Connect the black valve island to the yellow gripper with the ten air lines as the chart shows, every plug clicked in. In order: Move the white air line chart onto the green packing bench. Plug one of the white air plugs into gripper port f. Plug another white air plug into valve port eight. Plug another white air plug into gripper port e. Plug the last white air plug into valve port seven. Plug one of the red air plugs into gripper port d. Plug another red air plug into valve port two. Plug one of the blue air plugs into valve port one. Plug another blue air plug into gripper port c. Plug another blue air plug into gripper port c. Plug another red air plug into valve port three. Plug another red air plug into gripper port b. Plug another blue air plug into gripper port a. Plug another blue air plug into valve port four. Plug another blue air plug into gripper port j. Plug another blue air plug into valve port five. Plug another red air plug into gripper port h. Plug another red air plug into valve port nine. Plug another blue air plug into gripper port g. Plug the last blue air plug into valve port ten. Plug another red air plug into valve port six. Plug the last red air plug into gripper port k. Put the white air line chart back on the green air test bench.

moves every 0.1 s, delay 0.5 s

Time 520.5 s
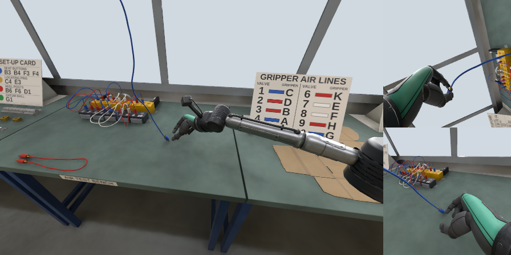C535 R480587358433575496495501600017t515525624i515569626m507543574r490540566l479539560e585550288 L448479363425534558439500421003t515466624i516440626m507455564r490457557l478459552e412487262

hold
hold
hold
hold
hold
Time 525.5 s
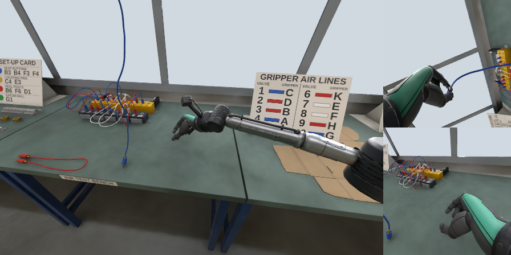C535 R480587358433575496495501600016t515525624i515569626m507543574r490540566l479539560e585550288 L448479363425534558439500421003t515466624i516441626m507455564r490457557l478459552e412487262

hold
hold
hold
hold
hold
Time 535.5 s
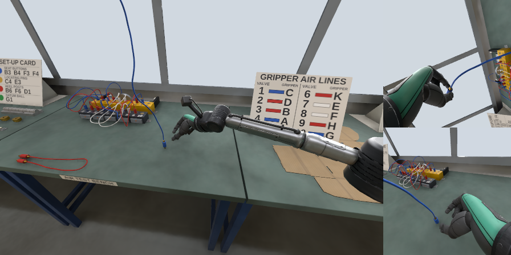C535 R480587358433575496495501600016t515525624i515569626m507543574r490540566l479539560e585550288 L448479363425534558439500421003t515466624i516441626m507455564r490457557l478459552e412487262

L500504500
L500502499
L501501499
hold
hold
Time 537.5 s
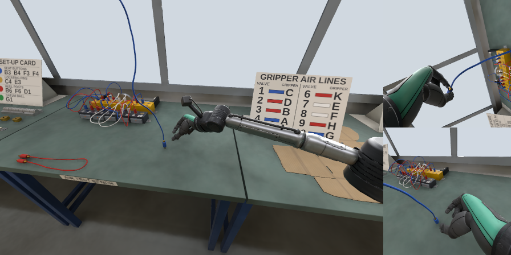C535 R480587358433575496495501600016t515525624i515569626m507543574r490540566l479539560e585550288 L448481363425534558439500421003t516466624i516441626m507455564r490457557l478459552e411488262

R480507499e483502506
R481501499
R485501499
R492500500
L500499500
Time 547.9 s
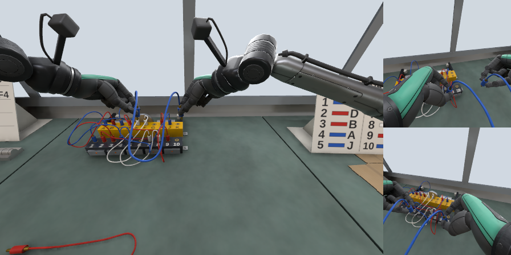C535 R490548339438579496495501600003t515533624i517557626m507545563r490543556l478542551e597533282 L457547338563578506511500401003t515465625i515440626m507455564r490457557l478459552e375527246

R502500551501500502500 L495501551503474496500t501486495i502514495l500499499e527490536
R502502551501501502500 L495507552503476497500t502484495i503515495e530492536
R503505550500501502500 L496512550503479498500t502483494i503516494
R502513544500501502500e466504510 L496527541503482498500
R501522536501501502500e469505507 L497540530503485499500
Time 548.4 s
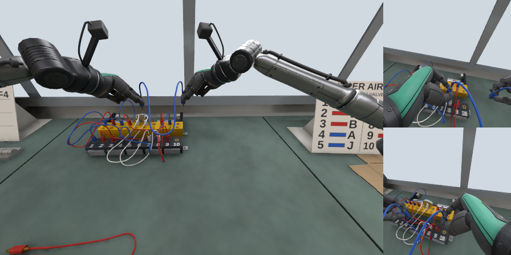C535 R491548361434575496495501600003t515533624i517557626m507545563r490543556l478542551e590535286 L456548356559573534550499414003t515466625i516441626m507455564r490458557l478459552e380524255

R501531525 L498550519502488499500
R501537517501501501500 L499554512501491499500
R500535510 L499550507501494500500
R500530504 L500541504501497500500t503486495i502514495
R500521501t504515495 L500528501t502488496i501512496e504511504
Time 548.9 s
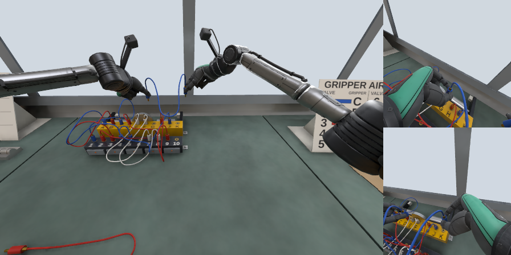C535 R492553388431573495494501600003t515533624i517557626m507545563r490543556l478542551e569538295 L452559383544568559580500440002t514465624i516441626m507455563r489457556l478458551e397524274

R501512499 L500516499500499500500t502492498i500507498
R500505499 L500507498
L500502499m500500501r500500501l501501501
Lt501492498i502509498
hold
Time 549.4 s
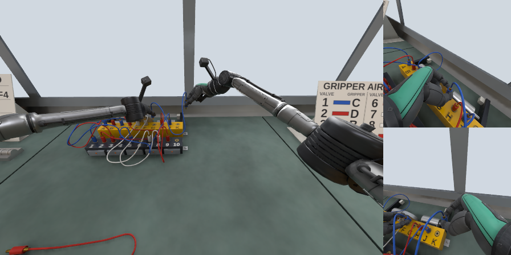C535 R492570394431572496495501600003t516533624i517557626m507545563r490543556l478542551e565546295 L452582387539567563585500448002t515465624i516441626m507455563r489457556l478458551e402534279

hold
hold
hold
hold
hold
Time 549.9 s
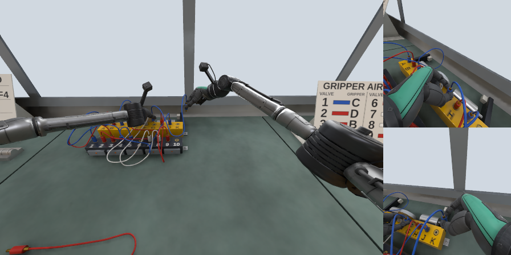C535 R492571394431572496495500600003t517532624i517557626m507545563r490543556l478542551e565546295 L452584387538567564586500448003t515466625i516441626m507455564r490457557l478459552e402535280

L500502500497500499500
L500504500494500498500
L500505500495500498500
L500505499
L500506499499500500500
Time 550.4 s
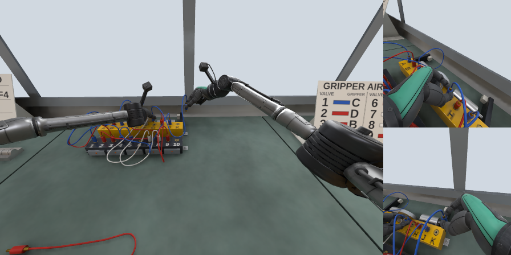C535 R492571394431572496495500600003t517532624i517557626m507545563r490543556l478542551e565546295 L452584387538567563586500448003t515466625i517441626m507455564r490457557l478459552e402535280

L500505500t501489497i501510496
R500500500 L500504500t501488497i501512496
Lt501486496i501513495m500500499r500500499
Lt502484495i502514495l500499499
Lt502483494i502516494
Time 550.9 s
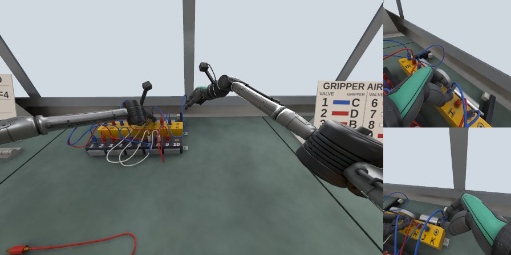C535 R492571394431572496495500600003t517532624i517557626m507545563r490543556l478542551e565546295 L452586387540570559585495448003t515466625i517441626m507455564r490457557l478459552e402535280

Lt503481494i502517494
hold
hold
L499501500
L499499500
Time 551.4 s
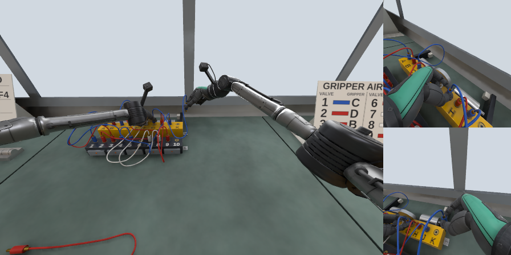C535 R492571394431572496495500600003t517532624i517557626m507545563r490543556l478542551e565546295 L452587387540570559585495448002t514466625i517442626m507455563r490457556l478458551e403535281

L499497500
L499497500
hold
Lt502486496i502513496
L500499500t502490497i501509497
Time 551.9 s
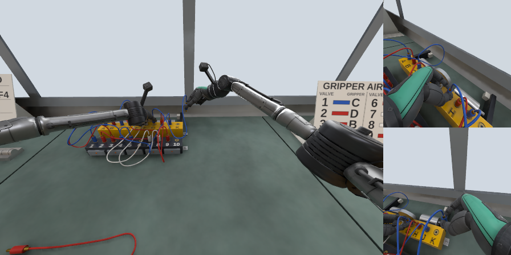C535 R492571394431572496495500600003t517532624i517557626m507545563r490543556l478542551e565546295 L452587387540570559585495448002t514466625i516442626m507455563r490457556l478458551e403535281

hold
Li502510497m500500501r500500501l501501501
Lt502489497
L499500500500500499500
L499501500499500497500
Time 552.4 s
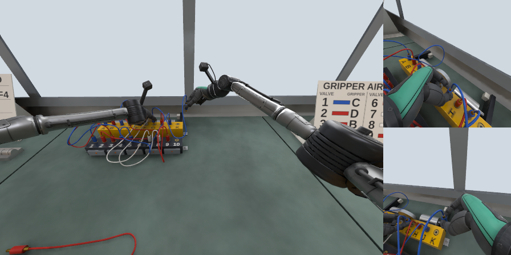C535 R492571394431572496495500600003t517532624i517557626m507545563r490543556l478542551e565546295 L452586387540570559586495448003t513466625i516442626m507455563r490457556l478458551e402535280

L499502500499500496500
L500504500
Rt502515495i502483493 L500505500t502488497
Lt502487496i501512496
Lt503485496i502514495r500500499l500499499
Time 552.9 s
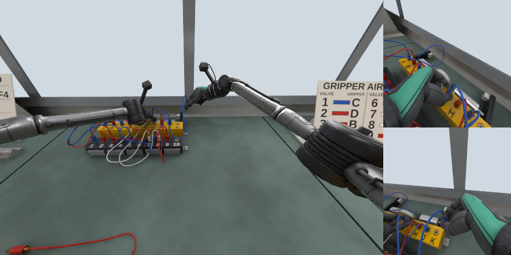C535 R492571394431572496495500600003t517532624i517557626m507545563r490543556l478542551e565546295 L452586387541570559585493448003t514466625i516442626m507455564r490457557l478459552e402535280

Lt503483495i502515494m500500499
Lt503482494i503517494
Lt503480493i502518493
Lt503481494i502516494
L500504500t503484495i502515495
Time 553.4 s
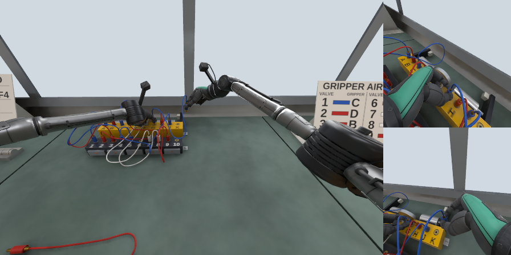C535 R492571394431572496495500600003t516532624i517556626m507545563r490543556l478542551e565546295 L452587387542569559585492449003t514466625i516442626m507455564r490457557l478459552e402536280

L500506500499500500500t503485496i502513496e502499501
L500506501t502486496i501512496e502499501
Lt502487496e502501502
L500505501495501502500i501511496
L501504501490501505500
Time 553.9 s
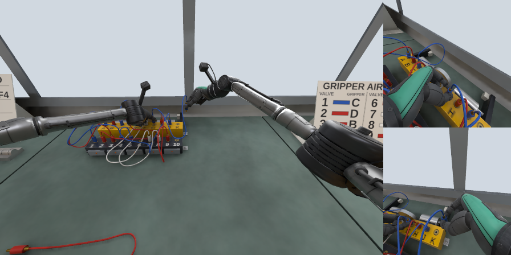C535 R492571394431572496495500600003t516532624i516556626m507545563r490543556l478542551e565546295 L452587387542569559585492449002t513466625i517442626m507455563r490457556l478458551e402536280

Rt501515495 L501503502487501507500t502487497
L501504502488501507500i502510497
L500505500495501503500m499500501
L500505499502500498500
Ll501501501
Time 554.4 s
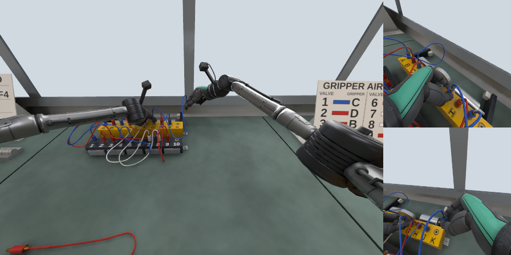C535 R492571394431572496495500600003t516532624i516556626m507545563r490543556l478542551e565546296 L452587387540574554585492449003t514467625i516442626m507455563r490457556l478458551e404534282

L499505499501500499500r500500501
hold
hold
hold
hold
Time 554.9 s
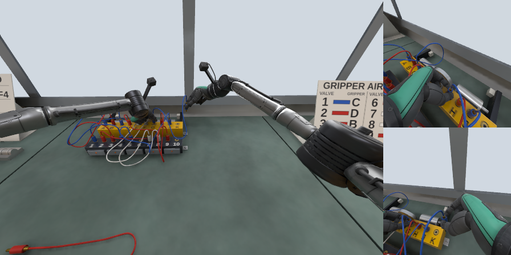C535 R492571394431572496495500600003t516532624i517556626m507545563r490543556l478542551e565546296 L452587387537579549585492449003t515467626i517442626m506455564r490457556l478458551e407533283

L500507499t501479493i502519493m500500502r500500501l500500501
L500510499t503468486i505530486e502500501
L500514499t505460480i507537479m500500501r499500500
L500515499m500500499r500500499l500499499
L499517499r500500498
L500516499m500500498r500499498
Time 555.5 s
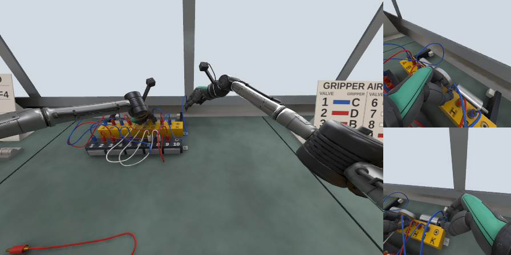C535 R492571394431572496495500600003t516532624i517556626m507545563r490543556l478542551e565546295 L452587387537578550585492448003t515466626i516442626m506455564r490457557l478459552e406534283

Ll500500499
L500515499
L499514499
L499514500
L499514501
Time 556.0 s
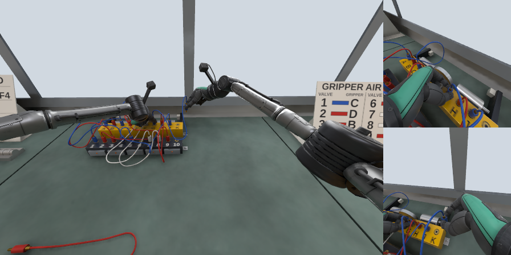C535 R492571394431572497495500600003t516532624i517556626m507545563r490543556l478542551e564547296 L452589388537578550585493448001t515465625i517443626m506455564r490457556l478458552e406534284

L500514501
L501514501
L501510500
L500507500
L500507500
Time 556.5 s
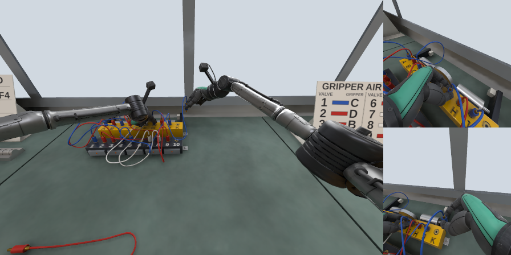C535 R492571394431572497495500600003t516532624i517556626m507545563r490543556l478542551e564547296 L451589388537578550585493448001t515465625i517443626m506455563r490457556l478458551e406534283

L500507500
hold
hold
L500504500
L500502500t503471487i504527486m500500502r500501502l501500501
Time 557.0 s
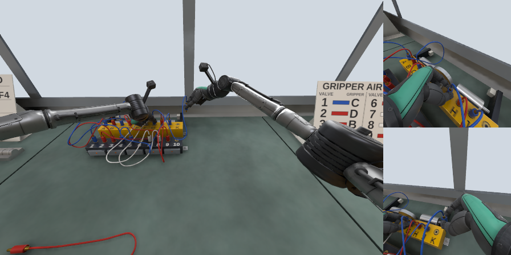C535 R492571394431572496495500600003t516532624i517556626m507545563r490543556l478542551e564547296 L452589387537578550585492448001t515465625i517443626m506455563r490457556l478458551e406534283

L500501500t502491496i501508496m500501504r500501503l501501503
L500501500499500500500t501505499i499493499m500501509r500502508l501502507
L501500500496498503500t501507499i498491499m500501506r500501505l500502504
L501499501492496506500t501507500i498491500m500500505
L500499503490494509500t500504500i497492500m500500505r500500502l500500502
L500498503489493511500t500501500i498492500m500499505
L500498503489494510500m500499505r500500502
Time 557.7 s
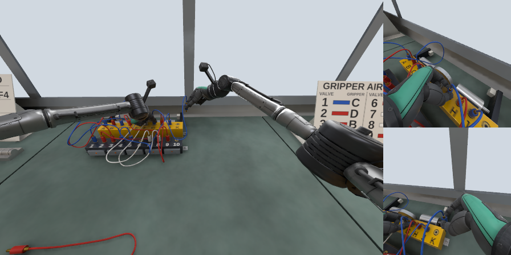C535 R492571394431572496495500600003t516532624i517556626m507545563r490543556l478542551e565546295 L452589387537579549585492448002t514466625i517442626m506456566r490458558l478459553e407534283

L500497502490495509500i498493501r500500502l501500501
L501498500494497505500i499498501
Li500503500m500500499r500501501
Li501505500m500500498
hold
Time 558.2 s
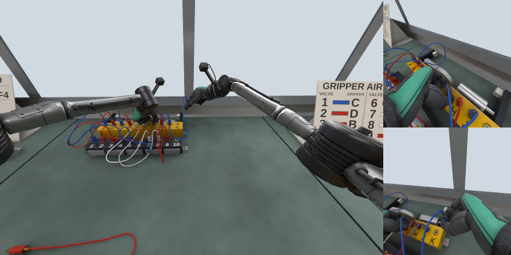C535 R492571394431572496495500600003t516532624i517556626m507545563r490543556l478542551e564546295 L452588388521590539590498457012t515473624i515434624m506457575r490459564l478460558e419532288

Lm500500498
hold
hold
Lt500496500i500505500
L500500500
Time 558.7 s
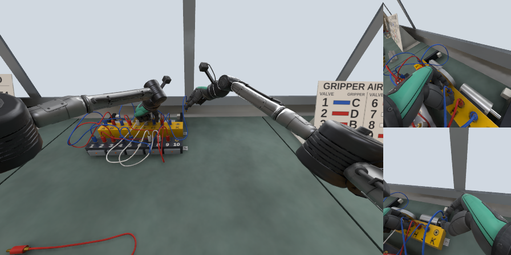C535 R492571394431572496495500600003t516532624i517556626m507545563r490543556l478542551e565546295 L452588388514593533592500460013t515473624i515433625m506456576r490460566l479461559e424532290

Lt500496500i500505500
Lt500496500i501505500
Li501505500
Lt500501500i501505500
Lt500493498i501508497
Lt502479493i504522491m500500497r500500498l500500498
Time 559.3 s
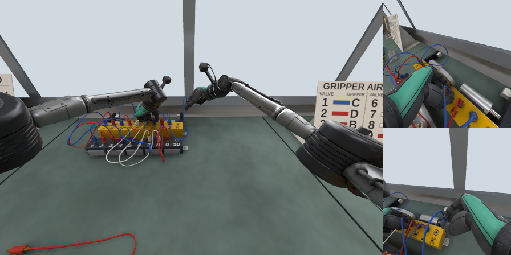C535 R492571394431572496495500600003t516532624i517556626m507545563r490543556l478542551e565546295 L452588388514593533592500460008t515470624i515438626m507456574r490460566l479461559e424532290

Lt504466486i506532483r500500497
Lt504464483i504534480m500500497r500500497l501500497
Lt506467484i500530482m500500497r500500497
Li504532481m500500497r500500497l501499498
L498502498t509467484m500500497r500500497l500500498
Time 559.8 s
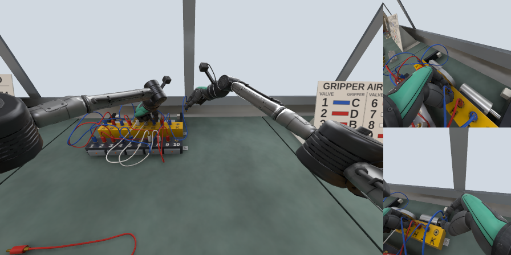C535 R492571394431572496495500600003t516532624i517556626m507545563r490543556l478542551e565546295 L452588388514593533592500460004t515468624i517443626m506456574r490460566l479461559e424532290

L498507497t510466484i506533481m500500497r500500497l500500498
L498511497e500501500
L497516497m500500497r500499497l500499498
L497518496
L497518496m500500497l500499498
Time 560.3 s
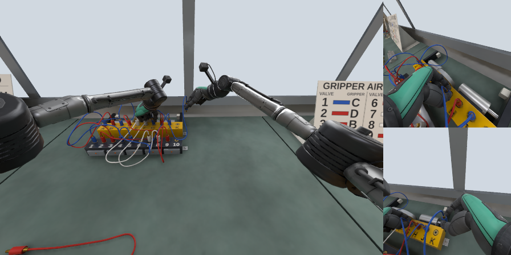C535 R492571394431572496495500600003t516532624i517556626m507545563r490543556l478542551e564546295 L453587388514593533592500460000t509464623i518446625m507456569r490460561l479460555e424532290

hold
L497517496m500499498r500499499l500499499
hold
L495511494
Lr499499499
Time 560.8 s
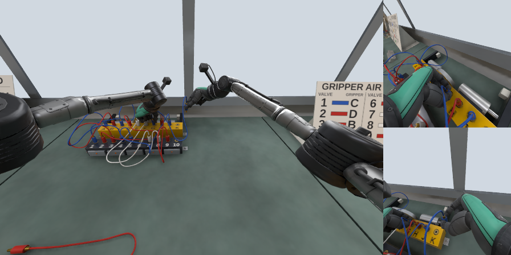C535 R492571394430572496495500600003t516532624i517556626m507545563r490543556l478542551e564547296 L452588389514593535592501460000t510464623i518446625m507456565r490459557l478459552e424532290

L496509494i505527483
L496507494r500499499
L496504494
L496501494
Lt504472485
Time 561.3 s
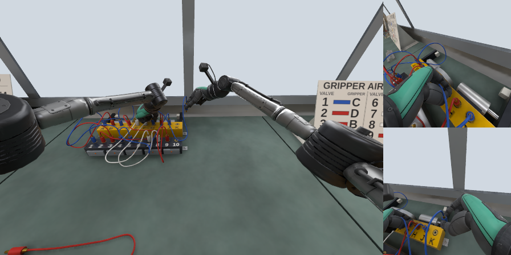C535 R492571394430572496495501600003t516532624i517556626m507545563r490543556l478542551e564546295 L452590389514593534592501460000t516457622i518452623m507455562r490458556l478458551e425533290

Li505528482
hold
Li505528482
hold
Lt503474487i505526484m500500501r500500501
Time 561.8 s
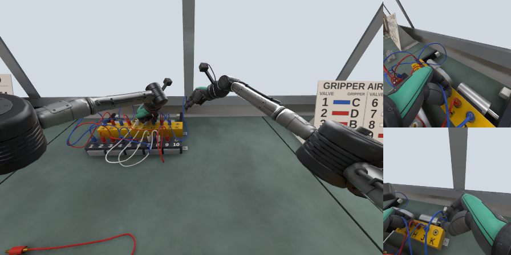C535 R492572394430572496495501600003t516532624i517556626m507545563r490543556l478542551e564546295 L453590389514593533592501460000t516457622i518451624m507455562r490457556l478458551e425532289

Lt501487494i502512493m500501504r500502502l500501501
Lt498506500i499493500m500502508r500502506l501502505
Lt497516502i498483501m500500511r500502509
Li498482502m500499509
Li497482502l500500502
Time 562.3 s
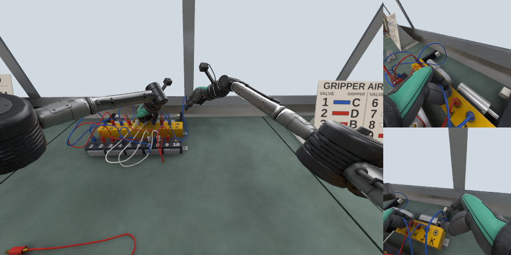C535 R492571394431572496495501600003t516532624i517556626m507545563r490543556l478542551e564546295 L453590389514593533592500460000t518457622i518452623m507455562r490457556l478458551e425532289

Lm500499505r500500502l500500502
Li499500500
Li500501500m499498504l500500502
Li500502500
Li500502500
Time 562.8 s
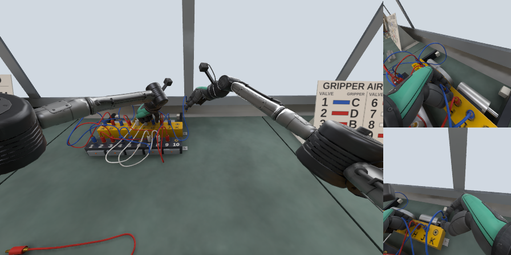C535 R492571394430572496495500600003t516532624i517556626m507545563r490543556l478542551e564546295 L453590388514593533592501460009t515471624i516435625m506458572r490460565l479460556e425532290

Lm500498502l500501501
L498500500i499502500m500498501
L498496500i499503500
L498493501m500498501
Li500503500m500498501
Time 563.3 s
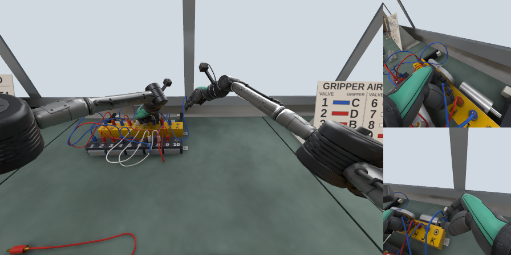C535 R492571394431572496495500600003t516532624i517556626m507545563r490543556l478542551e564547295 L452590388514593533592501460013t515473624i515432625m506457576r490460566l478460559e425532290

Ll501500500
Li500499500m500500499
Lm500501499
hold
Lm500501499
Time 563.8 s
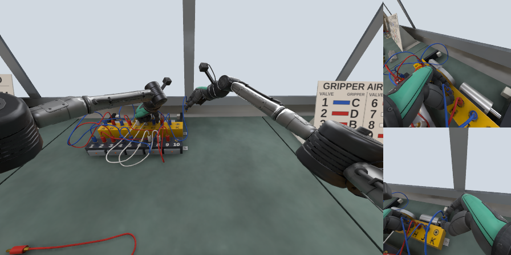C535 R492571394431572496495500600003t516532624i517556626m507545563r490543556l478542551e565546295 L452588388514593533592500461013t515473624i515434626m506456576r490460566l478461560e424532290

Lm500501499
hold
Lt500498500i500503500
L500499499t500495500i500506500
L500498499
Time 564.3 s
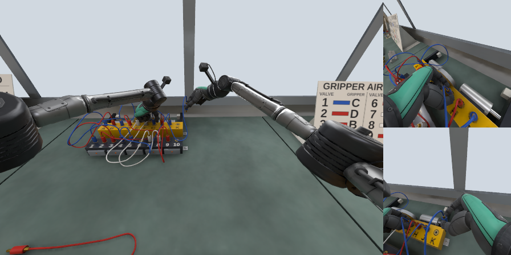C535 R492571394431572496495500600003t516532624i517556626m507545563r490543556l478542551e565546295 L452588388514593533592500460013t515473624i515434626m506456575r490460566l479461560e424531290

Lt500495500i501506500
Lt500496500i501506500
Lt500501500i501506500
Lt501488497i502513496m500500499r500500499l500500499
Lt503473490i505526488m500500497r500500497l500500498
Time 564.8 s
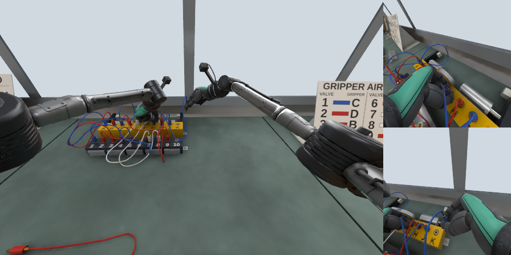C535 R492571394431572496495500600003t516532624i517556626m507545563r490543556l478542551e565546295 L452588388514593533592500461007t515469624i515439626m506456574r490460566l479461560e424531290

Lt505461482i508536479l500500497
Lm500500497r500500497
Lm500500497r500500497l501499497
Lm500500497r500500497
Lt505462482i508536479m500500497r500500497l501499498
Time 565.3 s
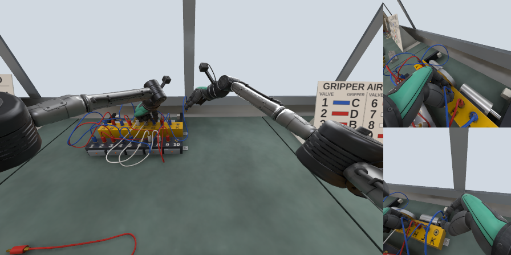C535 R492571394431572496495500600003t516532624i517556626m507545563r490543556l478542551e565546295 L452587388514593533592500461003t515468625i516444626m506456573r490460565l479461559e424531290

L500500499m500500497r500500497l500500498
L500502499
L499504499m500500497r500499497l500500498
L499506498
L499509498m500500497l500499499
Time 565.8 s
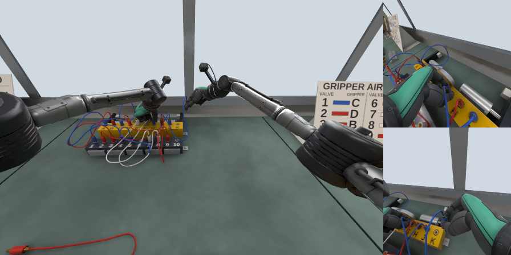C535 R492571394431572496495500600003t516532624i517556626m507545563r490543556l478542551e565546295 L452587388514593533592500460002t514467625i516444626m506456568r491460561l479460555e424531290

L500510498m500499498r499499499l500499499
L500512498
hold
L500512499m500500499r500498499l500499499
hold
hold
